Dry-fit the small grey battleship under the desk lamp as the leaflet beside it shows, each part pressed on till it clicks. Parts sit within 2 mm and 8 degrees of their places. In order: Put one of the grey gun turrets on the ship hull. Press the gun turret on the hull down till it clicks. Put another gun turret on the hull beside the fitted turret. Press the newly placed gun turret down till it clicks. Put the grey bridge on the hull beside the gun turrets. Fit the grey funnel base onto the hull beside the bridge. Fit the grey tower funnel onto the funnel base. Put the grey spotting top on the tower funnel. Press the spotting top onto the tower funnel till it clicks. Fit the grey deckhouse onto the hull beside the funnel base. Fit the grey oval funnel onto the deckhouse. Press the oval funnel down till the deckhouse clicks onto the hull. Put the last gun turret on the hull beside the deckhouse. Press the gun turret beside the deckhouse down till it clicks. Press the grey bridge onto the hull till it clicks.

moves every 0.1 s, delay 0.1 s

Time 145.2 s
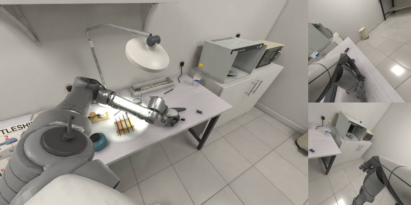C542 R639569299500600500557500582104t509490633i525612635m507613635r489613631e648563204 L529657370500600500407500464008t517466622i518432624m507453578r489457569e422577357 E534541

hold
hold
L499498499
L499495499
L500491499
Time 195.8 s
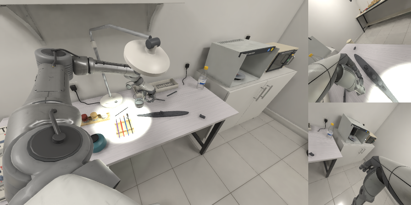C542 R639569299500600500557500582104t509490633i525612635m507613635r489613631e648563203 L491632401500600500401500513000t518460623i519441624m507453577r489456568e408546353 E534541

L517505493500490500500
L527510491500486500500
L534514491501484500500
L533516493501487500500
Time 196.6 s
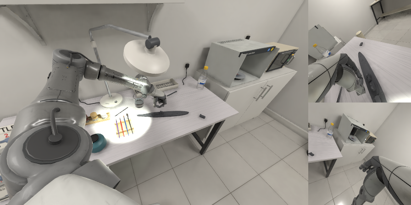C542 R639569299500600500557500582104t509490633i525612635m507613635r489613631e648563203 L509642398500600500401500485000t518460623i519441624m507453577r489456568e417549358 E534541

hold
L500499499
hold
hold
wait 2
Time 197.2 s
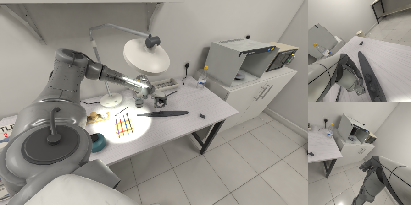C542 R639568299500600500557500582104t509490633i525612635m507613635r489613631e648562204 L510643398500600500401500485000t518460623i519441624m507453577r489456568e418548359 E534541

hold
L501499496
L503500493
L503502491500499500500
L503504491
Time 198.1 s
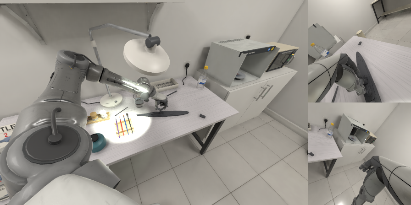C542 R639568299500600500557500582104t509490633i525612635m507613635r489613631e648562204 L511646395500600500401500484000t518460623i519441624m507453577r489456568e418550359 E534541

L500501498
L500501498
hold
hold
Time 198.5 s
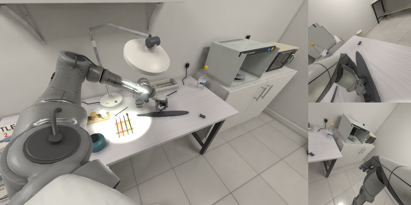C542 R639568299500600500557500582104t509490633i525612635m507613635r489613631e648562204 L512646395500600500401500484000t518460623i519441624m507453577r489456568e419551359 E534541

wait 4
L500500499
hold
L499500499
hold
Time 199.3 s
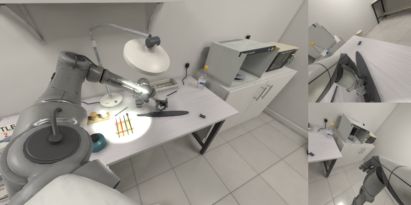C542 R639568299500600500557500582104t509490633i525612635m507613635r489613631e648562204 L512647395500600500401500484000t518460623i519441624m507453577r489456568e419551359 E534541

hold
L500501499
hold
hold
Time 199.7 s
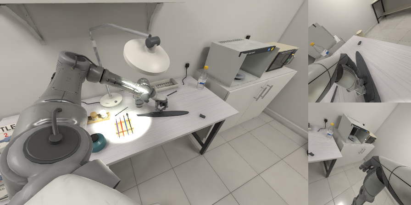C542 R639568299500600500557500582104t509490633i525612635m507613635r489613631e648562204 L512647395500600500401500484000t518460623i519441624m507453577r489456568e419551359 E534541

hold
hold
hold
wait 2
L499501499
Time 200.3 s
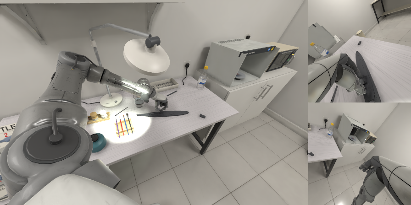C542 R639568299500600500557500582104t509490633i525612635m507613635r489613631e648562204 L512647395500600500401500484000t518460623i519441624m507453577r489456568e419551359 E534541

hold
hold
L500501499
hold
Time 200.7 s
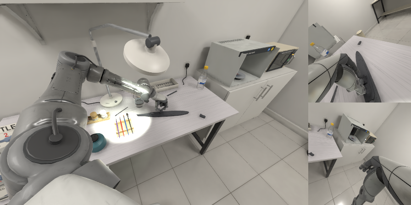C542 R639568299500600500557500582104t509490633i525612635m507613635r489613631e648562204 L512647395500600500401500484000t518460623i519441624m507453577r489456568e419551359 E534541

hold
hold
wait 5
L499501498
hold
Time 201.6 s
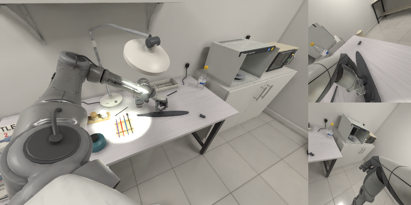C542 R639568299500600500557500582104t509490633i525612635m507613635r489613631e648562204 L512647395500600500401500484000t518460623i519441623m507453577r489456568e419551359 E534541

L499501498
hold
hold
hold
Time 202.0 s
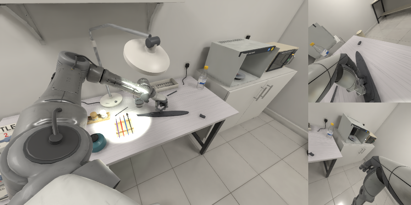C542 R639568299500600500557500582104t509490633i525612635m507613635r489613631e648562204 L512647395500600500401500484000t518460623i519441623m507453577r489456568e419551359 E534541

L499501498
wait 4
L500501498
hold
hold
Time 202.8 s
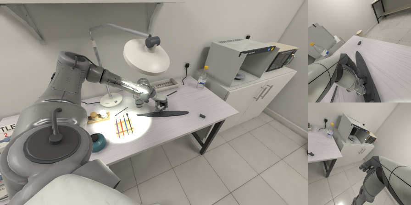C542 R639568299500600500557500582104t509490633i525612635m507613635r489613631e648562204 L512647395500600500401500484000t518460623i519441623m507453577r489456568e418551359 E534541

hold
hold
L499500499i500501500m500500499
Lt500499500i500501500m500500499
Lt500501500i500499500m500500501
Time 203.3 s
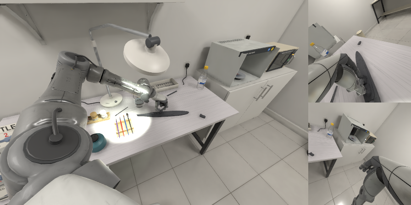C542 R639568299500600500557500582104t509490633i525612635m507613635r489613631e648562204 L512647395500600500401500484000t518460623i519441624m507453576r489456568e419551359 E534541

Lm500500501
Lt500502500i500498500
hold
Lt499503500i499496500
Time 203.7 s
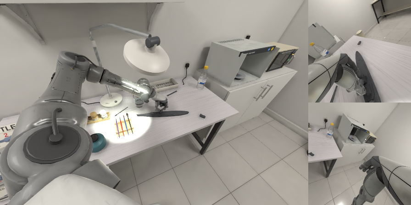C542 R639568299500600500557500582104t509490633i525612635m507613635r489613631e648562204 L511647395500600500401500484000t518461623i520440623m507453577r489456568e418551359 E534541

Lt499504500i499494500m500500501r500500501
Lt500503500i499495500m500500502r500500502
Lm500500502r500500503
Lm500500502
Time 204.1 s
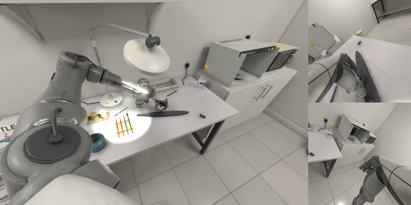C542 R639568299500600500557500582104t509490633i525612635m507613635r489613631e648562204 L511647395500600500401500484005t517465623i519434623m507453578r489456569e418551359 E534541

L500498499
L500497499r500500501
L500497499
hold
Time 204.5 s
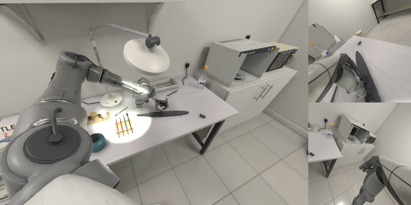C542 R639568299500600500557500582104t509490633i525612635m507613635r489613631e648562204 L511646395500600500401500484006t517465623i518433624m507453580r489456571e418551359 E534541

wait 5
Lt501496500i500503500
Lt501494500i500505500
hold
Lt501494500i501505500
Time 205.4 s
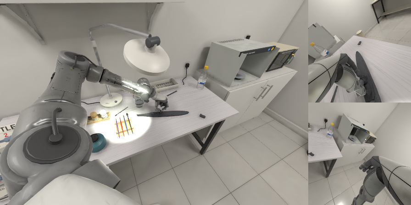C542 R639568299500600500557500582104t509490633i525612635m507613635r489613631e648562204 L512646395500600500401500484000t518461623i519436624m507453580r489456571e418551359 E534541

Lt501494500i501505500
Lt501494500i501505500
Lt500498499i500501499
Lt500496498i500503498m500500499r500500498
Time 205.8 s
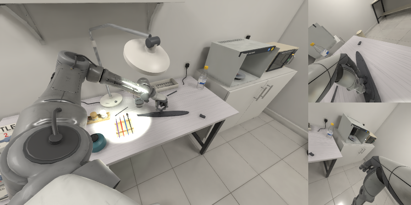C542 R639568299500600500557500582104t509490633i525612635m507613635r489613631e648562204 L512646395500600500401500484000t518457624i519439625m507453580r489456571e418551359 E534541

L500501499m500500497r500500497
Lt500496499i500504499r500500497
Lt500497499m500500497r500500497
Lm500500497r500499497
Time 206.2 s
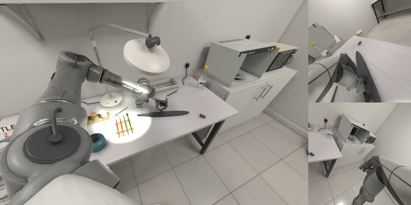C542 R639568299500600500557500582104t509490633i525612635m507613635r489613631e648562204 L512646395500600500401500484000t519456622i519441624m507453577r489456568e419551359 E534541

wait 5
Lt500498499i500501499
Lt500499500i500501500
Lt500501500i500499500
hold
Lt500502500i500498500
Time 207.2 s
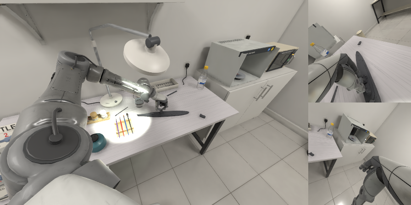C542 R639568299500600500557500582104t509490633i525612635m507613635r489613631e648562204 L512646395500600500401500484000t518456622i519441623m507453574r489455566e419551359 E534541

Lt500502500
Lt499506500i499494500
Lt499507500i499491500m500500502r500501503
Li499494500r500501504
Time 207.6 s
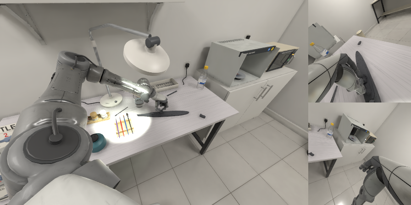C542 R639568299500600500557500582104t509490633i525612635m507613635r489613631e648562204 L512647395500600500401500484000t518461622i519437623m507453574r489455566e418551359 E534541

Li500498500m500500502r500501504
L500497498i500501500m500500502r500500503
L500494498m500500502
L499492499m500500502
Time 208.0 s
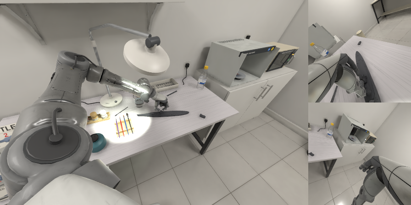C542 R639568299500600500557500582104t509490633i525612635m507613635r489613631e648562204 L512646395500600500401500484006t517465622i518433623m507453577r489457571e418551359 E534541

L499491500m499500502
L502489497500499500500t499504500i499497500m499500502
L505484493500497500500t499507500i499493500
L512481486499492500500t499508500i499493500m500500501
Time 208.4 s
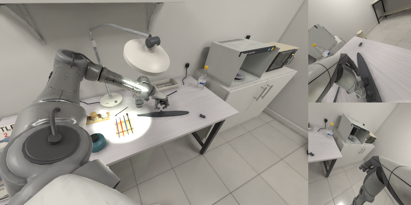C542 R639568299500600500557500582104t509490633i525612635m507613635r489613631e648562204 L512642394500600500401500483008t517467622i518432624m506453580r489456571e417549358 E534541

L522480476499485500500t499505500
L533482470500478500500
L543485469501474500500
L550489475501472499500
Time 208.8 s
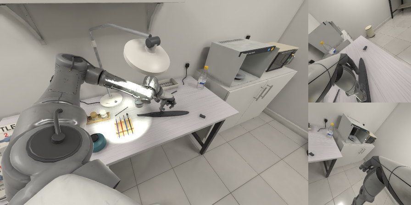C542 R639568299500600500557500582104t509490633i525612635m507613635r489613631e648562204 L523634384499600500409499459017t516473622i517426624m507453580r489456571e417552358 E534541

L554492482500473499500
L556497491500475500500e564524514
L557500501500478500500
L556503509501482500500
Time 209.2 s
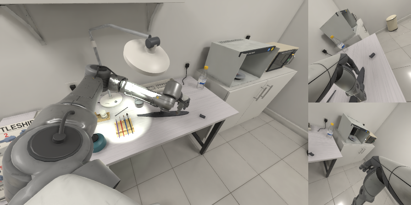C542 R639569299500600500557500582104t509490633i525612635m507613635r489613631e648563204 L546632378500600499432499427017t516473622i517425624m507453580r489456571e436566364 E534541

L554507515501485500500
L551510519501488500500
L547514521500492500500e557512492
L539517519500495500500e548511490
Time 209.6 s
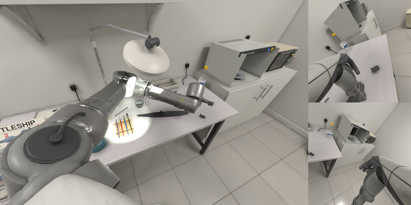C542 R639569299500600500557500582104t509490633i525612635m507613635r489613631e647563204 L569636385500600499448499414017t516473622i517425624m507453580r489456571e463573364 E534541

L529519515501497499500e537512490
L518519510
L508515506
L502510503
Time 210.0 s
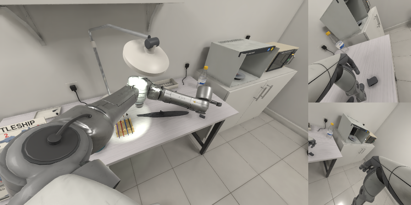C542 R639569299500600500557500582104t509490633i525612635m507613635r489613631e647563203 L581644391500600499452499412017t516473622i517425624m507453580r489456571e479577360 E534541

L499504501
hold
hold
hold
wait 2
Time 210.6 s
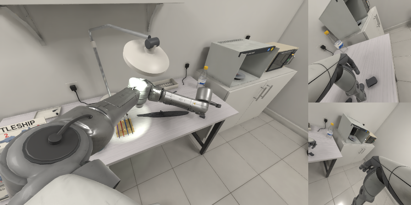C542 R639569299500600500557500582104t509490633i525612635m507613635r489613631e647563203 L581646392500600500452500413017t516473622i517425624m507453580r489456571e480579359 E534541

hold
L498499500
hold
hold
L499499500
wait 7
L501504497
L504508495500501500500
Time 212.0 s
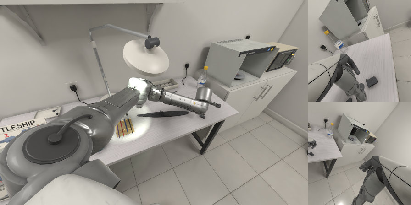C542 R639569299500600500557500582104t509490633i525612635m507613635r489613631e647563203 L582647391500600500452500413017t516473622i517425624m507453580r489456571e481580359 E534541

L506513493500503500500
L507515492501503500500
L504515494
L501513497
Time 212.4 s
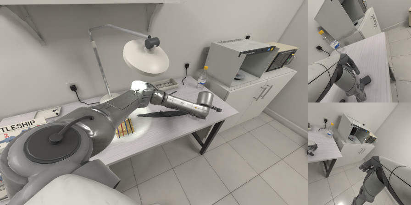C542 R639569299500600500557500582104t509490633i525612635m507613635r489613631e647563203 L584652389500600500449500414017t516473622i517425624m507453580r489456571e483582357 E534541

L500509499
L499505500
L499502499
hold
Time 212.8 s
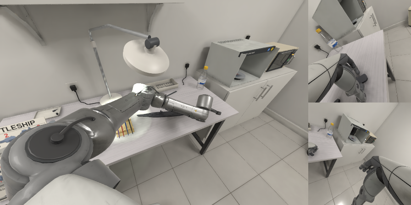C542 R639569299500600500557500582104t509490633i525612635m507613635r489613631e647563203 L585656389500600500449500414017t516473622i517425624m507453580r489456571e484585356 E534541

hold
Lt500498500i500502500
Lt501495500i501505500
Lt501495500
Lt501495500i501505500
Lt501495500i500505500
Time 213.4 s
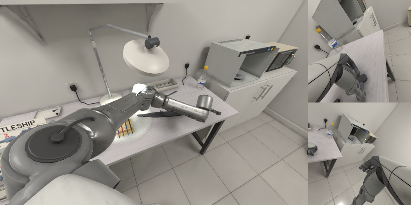C542 R639569299500600500557500582104t509490633i525612635m507613635r489613631e647563203 L585656389500600500449500414012t516469622i518429624m507453580r489456571e484586356 E534541

Lt501495500i500505500
Lt501495500i500505500
Lt500498499i500502499
Lt500497499i500503498m500500498r500500498
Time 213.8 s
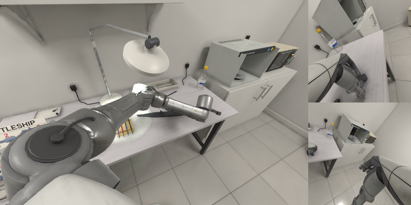C542 R639569299500600500557500582104t509490633i525612635m507613635r489613631e647563204 L585656389500600500449500414005t517465623i518433624m507453580r489456571e484586356 E534541

Lt500496499i500504498m500500497r500500497
Lm500500496r500500497
Lm500500497r500500497
hold
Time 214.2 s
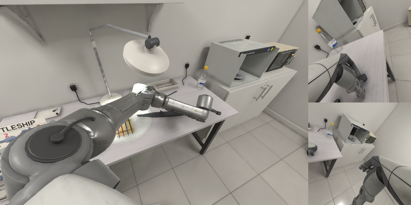C542 R639569299500600500557500582104t509490633i525612635m507613635r489613631e647563204 L585656389500600500449500414004t517464622i518434623m507453577r489456568e484586356 E534541

Lm500499498r500499498
L499498500
L499496500
L499492500
